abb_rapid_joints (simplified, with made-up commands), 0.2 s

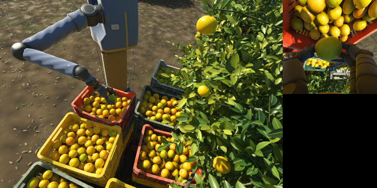R joints 66 67 -79 120 -58 2 -25, 630 -249 1026, 9 51 -86, -96 27 6, 62, tips 0 -49 176, 15 40 178, -15 30 178. Torso joints 872. Camera 1353 -401 1953, -56 32 -76, 42 91 8
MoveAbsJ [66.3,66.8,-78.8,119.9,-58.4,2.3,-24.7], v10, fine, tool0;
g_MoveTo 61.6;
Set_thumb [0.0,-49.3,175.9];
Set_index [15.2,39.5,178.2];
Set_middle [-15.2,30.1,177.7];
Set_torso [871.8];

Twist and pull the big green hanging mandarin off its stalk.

MoveAbsJ [64.0,66.5,-80.0,120.5,-57.2,-2.7,-26.8], v200, fine, tool0;
g_MoveTo 46.7;
Set_thumb [0.0,-20.0,169.9];
Set_index [15.2,13.0,170.5];
Set_middle [-15.2,6.6,170.0];
